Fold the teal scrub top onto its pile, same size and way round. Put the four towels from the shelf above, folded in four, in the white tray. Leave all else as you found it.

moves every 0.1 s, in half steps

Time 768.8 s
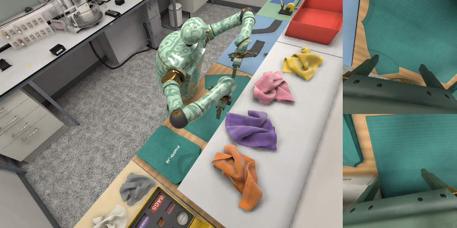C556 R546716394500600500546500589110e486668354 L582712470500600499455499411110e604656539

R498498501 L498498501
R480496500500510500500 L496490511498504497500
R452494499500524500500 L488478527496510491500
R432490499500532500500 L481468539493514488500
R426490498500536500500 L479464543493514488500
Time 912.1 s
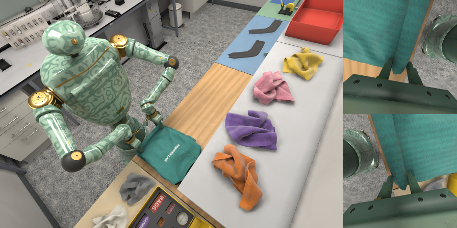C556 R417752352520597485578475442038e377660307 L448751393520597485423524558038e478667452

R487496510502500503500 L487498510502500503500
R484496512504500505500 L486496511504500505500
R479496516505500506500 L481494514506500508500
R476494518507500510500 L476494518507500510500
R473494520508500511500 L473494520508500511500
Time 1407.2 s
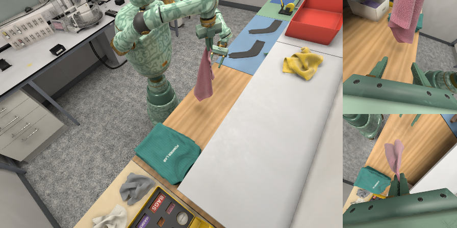C556 R530639437511599493597491523003e454599444 L548707483458560432415499552064e551663590

R496498505501474504500 L502508489500514500500e502504473
R496500505499472506500 L502508489500514500500e503504470
R496500505499472506500 L502508489497514500500e502508469
R495500506499474506500 L502510489498514501500
R495498506500474503500 L503510490498514501500
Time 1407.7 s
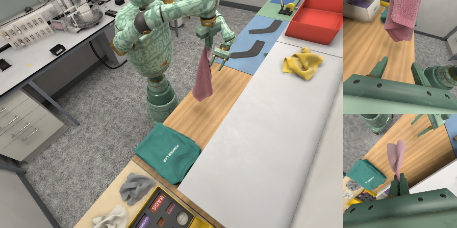C556 R529640439507600495589496545003e455600445 L549710480449559437422499563064e551665582

R495498504500474503500 L502508489498514501500
R495498504501472504500 L503508488498514501500e497520465
R496500505499474506500 L502508489498514501500e493522468
R498500504500484503500 L501506494
hold
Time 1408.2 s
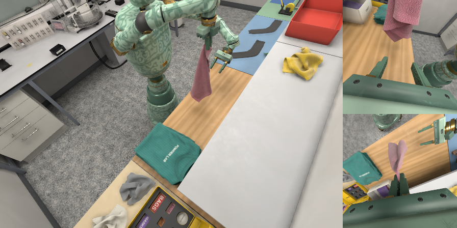C556 R529640439505600496579498562003e455600446 L550712477442557442429500571064e550669574

hold
hold
hold
hold
hold
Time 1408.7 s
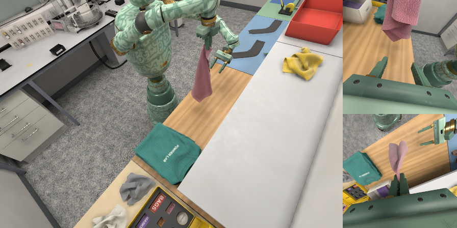C556 R529640440505600496579498562003e455600446 L549712477442557442429500570064e550669574

R497498500
hold
hold
hold
hold
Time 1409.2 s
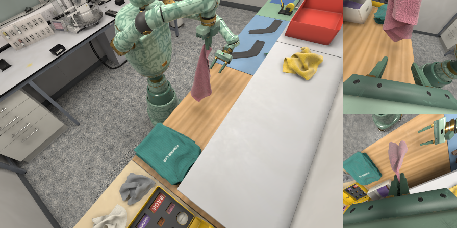C556 R529640439505600496579498562003e455600446 L549712477442557442429500570064e550669574

hold
hold
hold
hold
hold
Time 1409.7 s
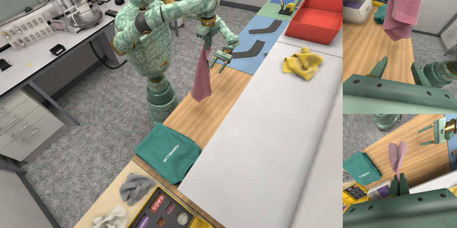C556 R529640439505600496579498562003e455600446 L549712477442557442429500570064e550669574

hold
hold
hold
hold
hold
hold
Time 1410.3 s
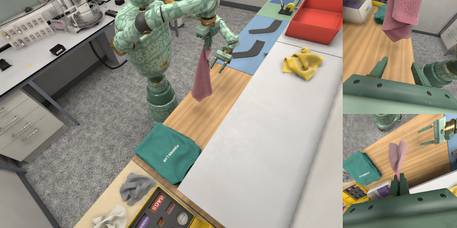C556 R529640439505600496579498562003e455600446 L549712477442557442429500570064e550669574

hold
hold
hold
hold
hold
hold
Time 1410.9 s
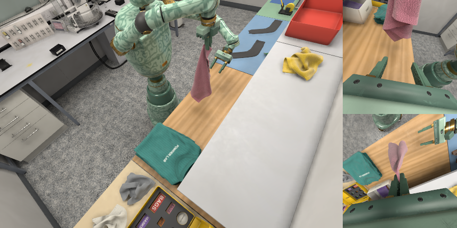C556 R529640439505600496579498562003e455600446 L549712477442557442429500570064e550669574

hold
hold
hold
hold
hold
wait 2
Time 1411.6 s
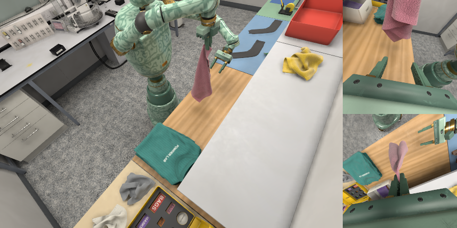C556 R529640439505600496579498562003e455600446 L549712477442557442429500570064e550669574

hold
hold
hold
hold
hold
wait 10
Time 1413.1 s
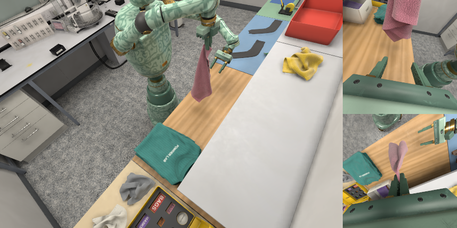C556 R529640439505600496579498562003e455600446 L549712477442557442429500570064e550669574

hold
hold
R498500501500516500500 L496496505500496500486
R498500501502532499500 L493492510498492501500e499506528
R500498503502538499500 L492490513498490501500e496510535
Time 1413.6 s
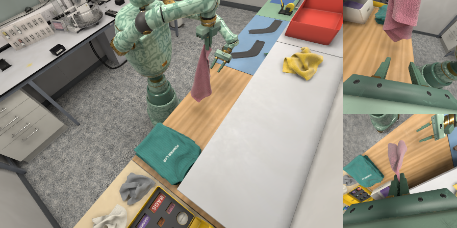C556 R529640439505600496585498552003e455600446 L549711478444557440427500568050e550670577

R501496502502538499500 L492488513498488501500e496508535
R501498502502540499500 L494488512497488500500
R501500502502540499500 L491488512498490501500
R500500500502540496500 L491488512498490501500
R500498500502540496500 L492490513498488501500
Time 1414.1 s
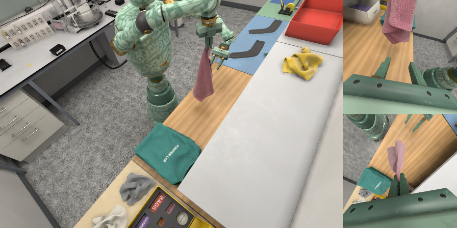C556 R529640440505600496598495519003e456600446 L547708481450556434421500561050e550670585

R500498500502538499500 L492490513498488501500
R501498502502538499500 L491488512498490501500
R501500502502540499500 L494488512498490501500
R500498500503540498500 L494490512498490501500
R500498500503538498500 L491490512498488501500
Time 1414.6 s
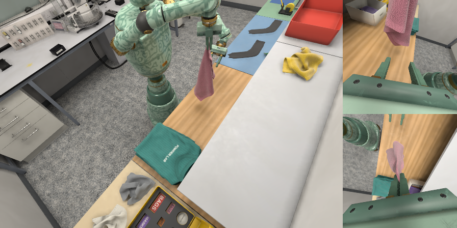C556 R530640440505600496598494483003e456601447 L545706485456554428415500552050e549669593

R501498502502538499500 L492488513498488501500
R501498502502540499500 L492488513500490500500
R501498502502540499500 L492490513500490500500
R500500500502540499500 L492490509498490501500
R501500502502538499500 L489490506497490500500
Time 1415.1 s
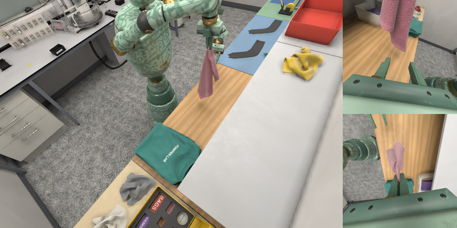C556 R530640440505600496586493449003e457601448 L543703488463553424410500543050e548666600

R503498500502538496500 L488490501497488500500
R503498500502540496500 L486488498498488501500
R501498502503540498500 L486488498498490501500
R501498502502538499500 L486490498498490501500
R503498500502538499500 L487490500497490500500
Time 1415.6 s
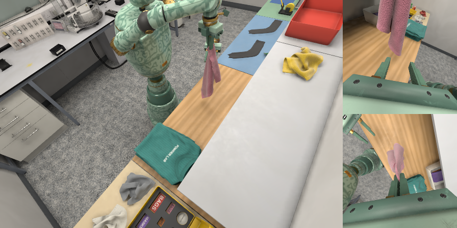C556 R531640440506600496565493424003e458601448 L541701488470552420406500535050e547664603

R503498500502540499500 L487490500499490498500
R501500502503540498500 L486490498500490500500
R501500502502540499500 L486490498498490501500
R501498502502538499500 L486490498498490501500
R502498503502538499500 L486490498497490500500e502486503
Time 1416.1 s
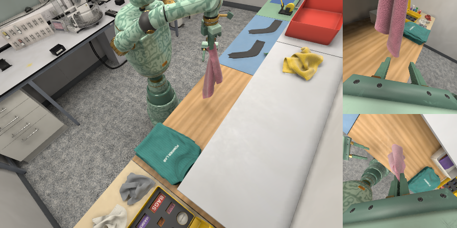C556 R532640440505600496531494405003e459602450 L537699487479551417403500525050e547662605

R504498502503540498500 L487490500497490500500
R503498500503540498500 L487490500498490501500
R503498500502538499500 L486490498500490500500
R501500502502538499500 L486488498500490500500
R501500502500540497500 L486488498497488500500
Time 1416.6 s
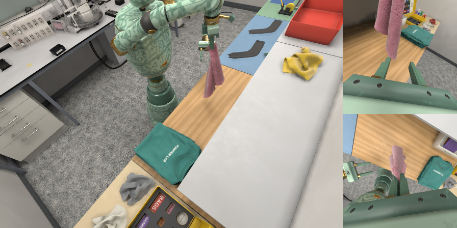C556 R533640440505600496495496400003e461603451 L533696487486550414401500516050e547661605

R501498502500540497500 L487490500497488500500
R501498502502538499500 L488492497498490501500
R503500500503538498500 L488492494498492501500
R503500500503540498500 L489494488498494501500
R500498500502540499500 L486496485500494500500
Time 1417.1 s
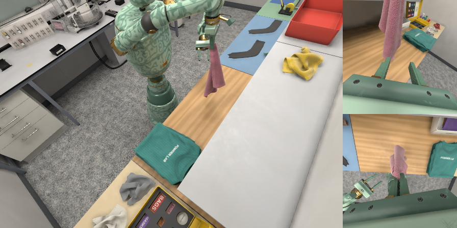C556 R534640440506600496460499408003e461604451 L530694485493548413400500507050e547664604

R501498502502538499500 L488498484500494500500
R501498502502538499500 L489498486499494498500
R501498502502540499500 L489496486499494498500
R501498502502540499500 L488496487
R501500502503538498500 L486496485500496500500
